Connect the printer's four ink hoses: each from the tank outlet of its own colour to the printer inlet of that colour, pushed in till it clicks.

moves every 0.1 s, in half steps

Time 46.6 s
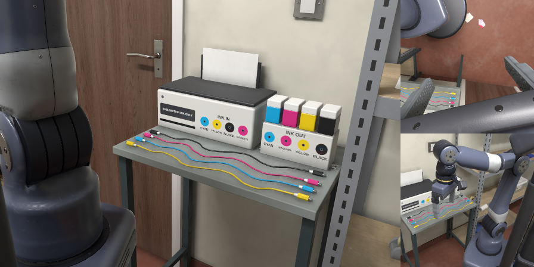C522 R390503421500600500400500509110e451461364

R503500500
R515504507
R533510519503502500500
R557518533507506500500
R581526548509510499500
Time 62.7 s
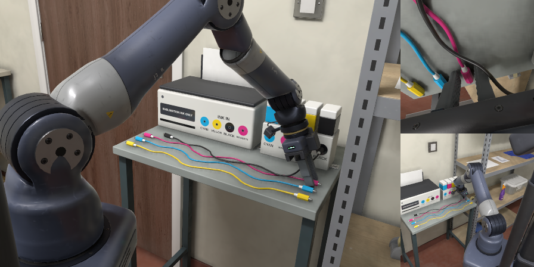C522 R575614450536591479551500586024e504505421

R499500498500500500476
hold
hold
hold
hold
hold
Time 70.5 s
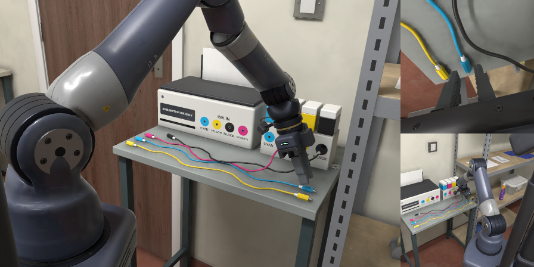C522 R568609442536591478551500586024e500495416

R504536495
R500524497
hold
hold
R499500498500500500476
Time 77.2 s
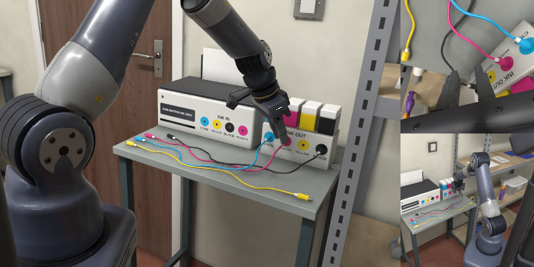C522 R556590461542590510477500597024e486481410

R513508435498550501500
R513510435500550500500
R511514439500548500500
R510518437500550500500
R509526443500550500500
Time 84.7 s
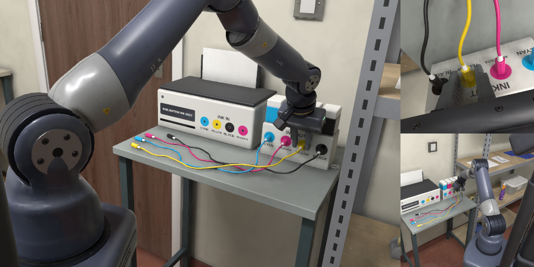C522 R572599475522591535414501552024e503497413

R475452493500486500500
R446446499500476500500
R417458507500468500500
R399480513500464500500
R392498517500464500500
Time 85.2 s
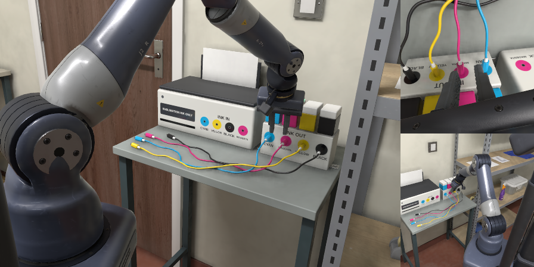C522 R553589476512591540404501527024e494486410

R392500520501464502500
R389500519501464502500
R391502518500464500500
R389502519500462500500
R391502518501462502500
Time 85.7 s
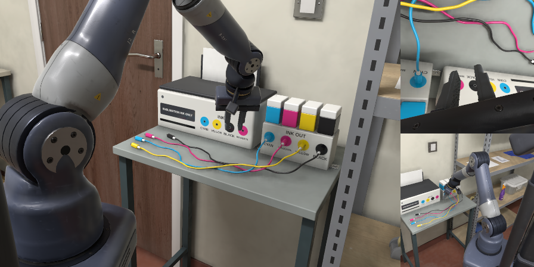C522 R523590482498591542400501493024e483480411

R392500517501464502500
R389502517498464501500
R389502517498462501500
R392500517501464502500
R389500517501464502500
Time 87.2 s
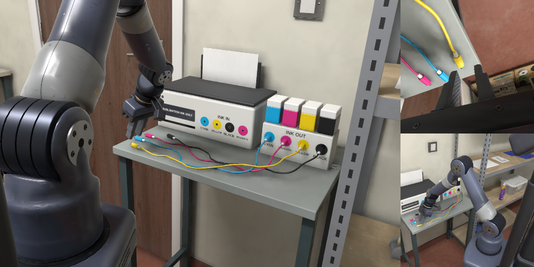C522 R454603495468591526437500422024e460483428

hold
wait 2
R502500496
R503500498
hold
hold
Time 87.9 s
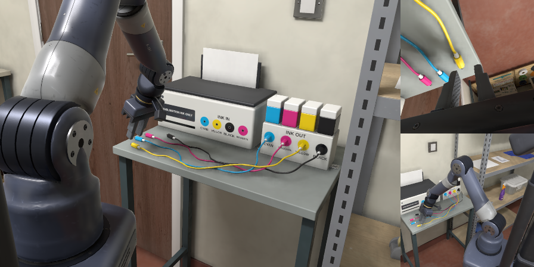C522 R455603494468591526437500422024e460483428

hold
R500512507
R502526516
R501536519
R500540514501502502500
R502532506
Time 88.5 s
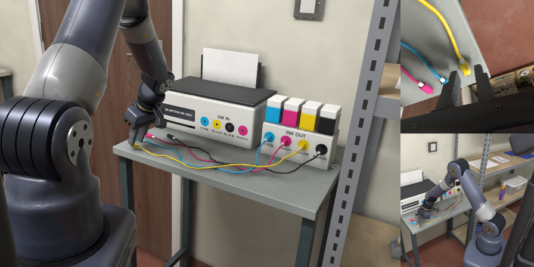C522 R455610498467591526437500422024e461489434

R503522500
R502510499
hold
hold
R499500498500500500476
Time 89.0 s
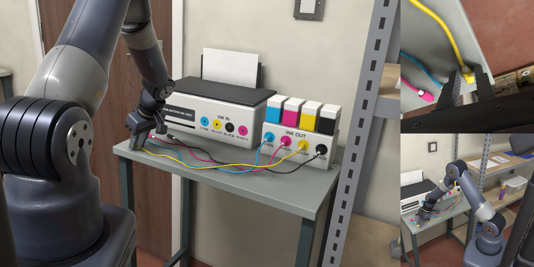C522 R455613498467591527437500423024e462491435

hold
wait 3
R500500497
hold
hold
R500480497500506500500
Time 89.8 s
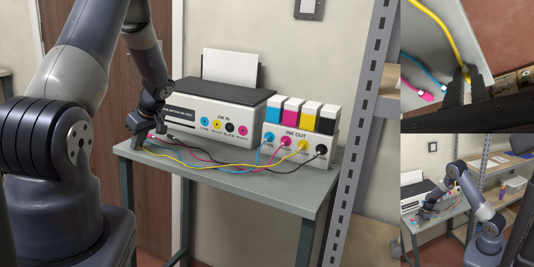C522 R455613498467591527436500423013e462491435

R501460494500512500500
R507440493502524499500
R516434491500536500500
R529432489500544500500
R543436484500546500500
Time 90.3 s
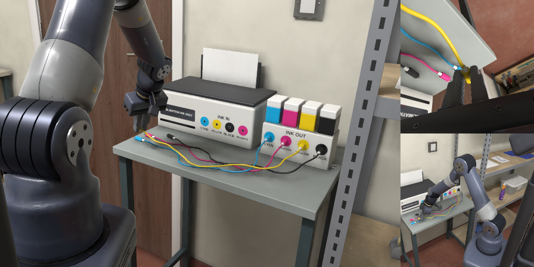C522 R460597496477591536416500446013e459480424

R553444482500546500500
R560450485500546500500
R570462488500548500500
R575476491500548500500
R578492499500546500500
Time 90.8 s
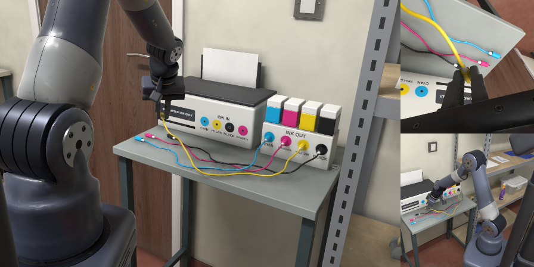C522 R478587493495590543401500487013e460473413

R581506507499546498500
R579518511497548500500
R578524514500548500500
R574528514500546500500
R570530517500546500500
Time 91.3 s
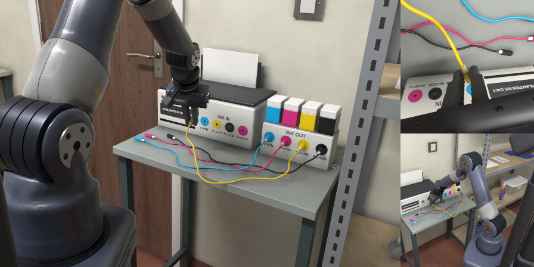C522 R497592496511591540404500527013e466478418

R562532522502544499500
R550532526502538499500
R536528526500524500500
R519520521500510500500
R507510510
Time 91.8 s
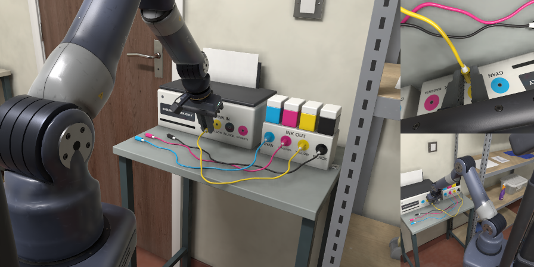C522 R509600503522591536415500553013e471486427

R501502502
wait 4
R499498498
hold
R499498498
hold
hold
R506498513500500497500
R516496526
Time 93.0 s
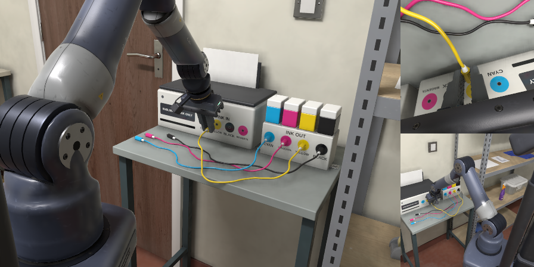C522 R510600505523590536415501552013e471487428

R516496526
R512496521
R509498516
R509498513
R509498513
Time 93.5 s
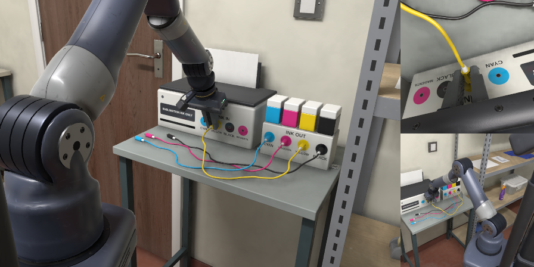C522 R513600510523591535415501552013e473490431

R510498518
R511498519
R511498519
R505498511
R499498498
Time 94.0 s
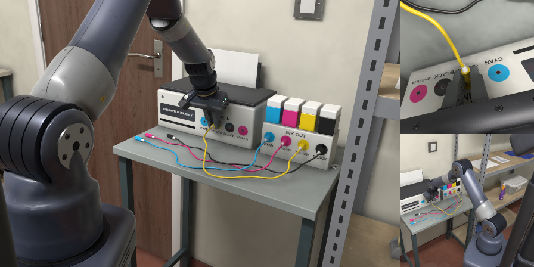C522 R514600512523591535415501552013e474492432

R498498497
hold
hold
R499498498500500500511
hold
hold
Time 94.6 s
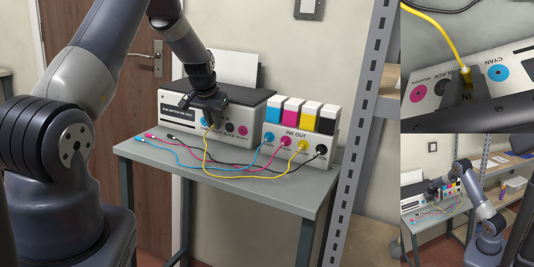C522 R514600512523590536415501552022e473492432

hold
R498488497503498500500
R494470492503492500500
R486458490500482500500
R473452490500468500500
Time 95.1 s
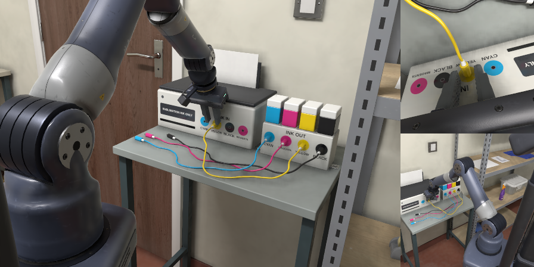C522 R513595511520590538411500546024e472488429

R457462491500456500500
R442474494500452500500
R431488500498450501500
R428496499498450501500
R430502498500450500500
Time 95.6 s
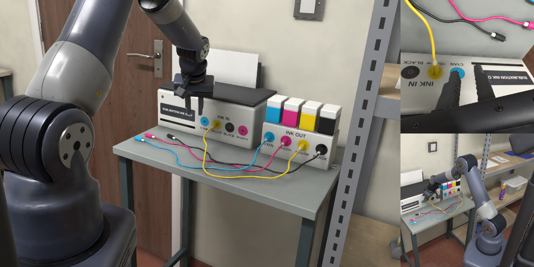C522 R497589510502590543400500504024e469483424

R430502498500450500500
R430502498500450500500
R430504498500450500500
R430506498500450500500
R432508497500452500500
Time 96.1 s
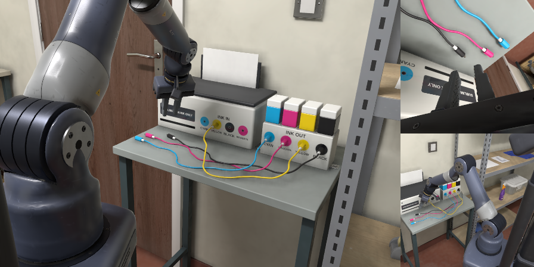C522 R478591510483591539409501458024e465483426

R433512496500452500500
R433518496498450501500
R438524495498452501500
R447532494500454500500
R457536494501460502500
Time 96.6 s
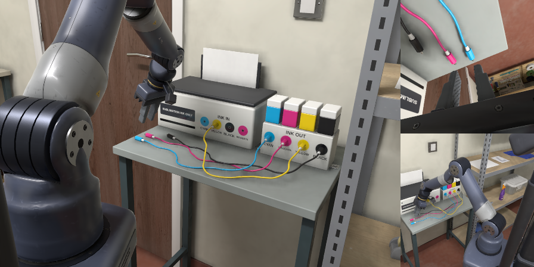C522 R460597509468591526438500422024e462487432

R470534496501474502500
R482524498500486500500
R493510497
hold
R500498497
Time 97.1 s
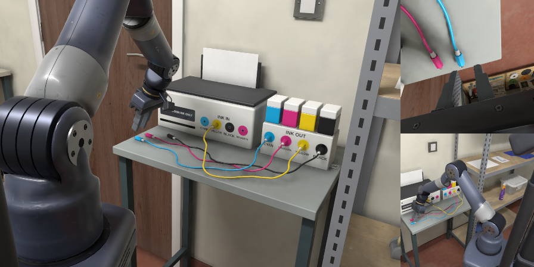C522 R456602509464591522448500414024e461491436

hold
R500506503500502500500
R501520509500504500500
R500532514500508500500
R499538513501512502500
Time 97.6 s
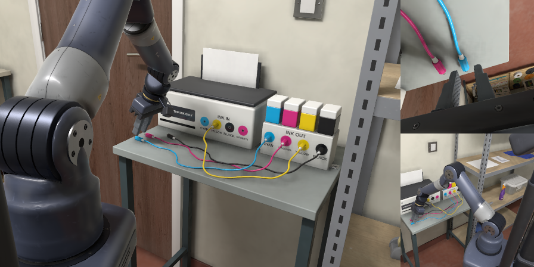C522 R456608512465591523444500417024e461494439

R500538507503510500500
R501530502
R500516500
R500504497500500500500
R500498497
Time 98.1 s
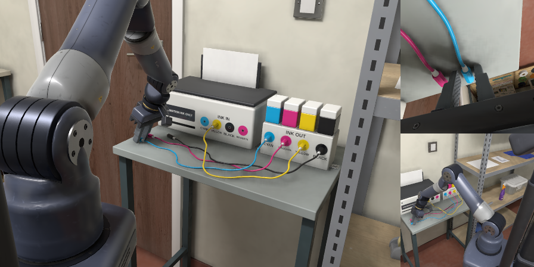C522 R456614512466591525442500419024e462498441

hold
R500498500500500500476
R500498497
hold
hold
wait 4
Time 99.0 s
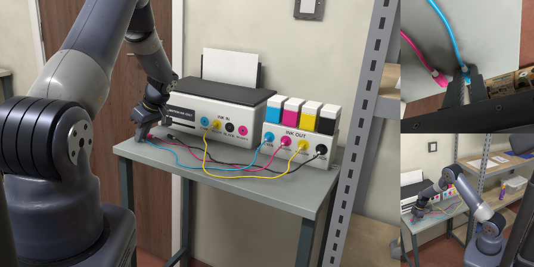C522 R456614512466591525442500419012e462498441

R499480498500506500500
R500460497500514500500
R505446494500526500500
R511442492500538500500
R520440491500544500500
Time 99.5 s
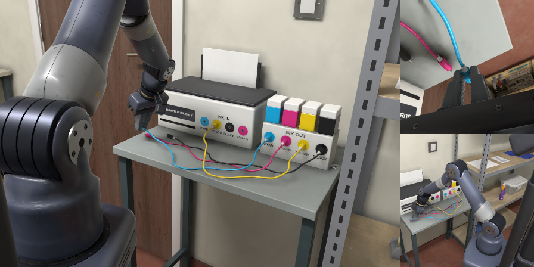C522 R457603511471591531427500431012e460490435

R529440489500548500500
R538444485500548500500
R545450483500546500500
R553458485500548500500
R558466486500550500500
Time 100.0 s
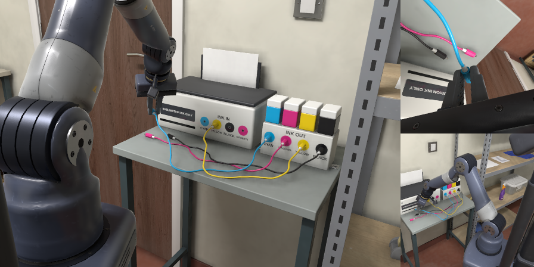C522 R469588508490590541403500475012e459479423

R563480485500548500500
R567494487500548500500
R569512490500550500500
R566524493500550500500
R563530495500548500500
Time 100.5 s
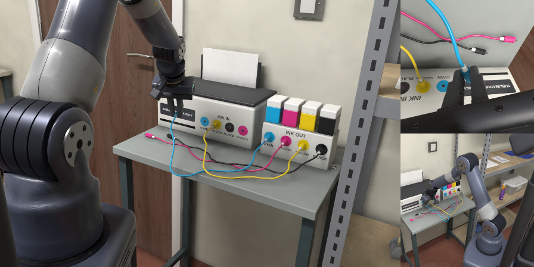C522 R487590505508591542402500521012e462478421

R560532499500548500500
R555534508499546498500
R548534515500542497500
R533528519502526499500
R519520516500510500500
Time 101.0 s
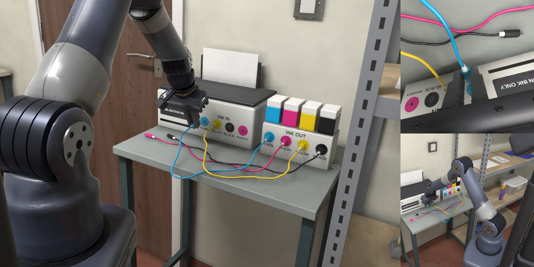C522 R499599508522590536414500552012e466486429

R509510509
hold
hold
hold
R505496511
R512496524503500500500
